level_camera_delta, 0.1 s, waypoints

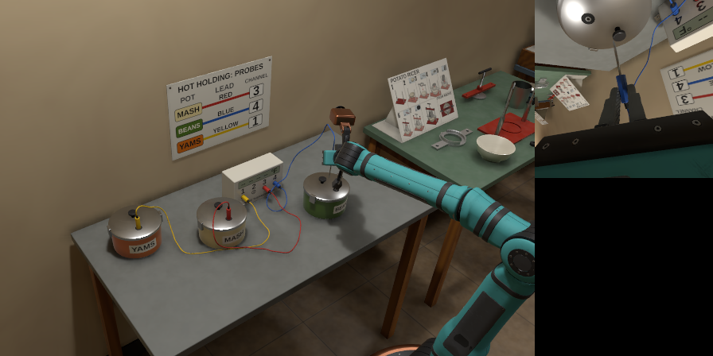R 262 995 1472, -11 56 82, -99 -5 -9, 13. Base. Camera 1234, 2 59 80, 100 -4 0

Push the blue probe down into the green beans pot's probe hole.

R521524498500500500487 B500500500
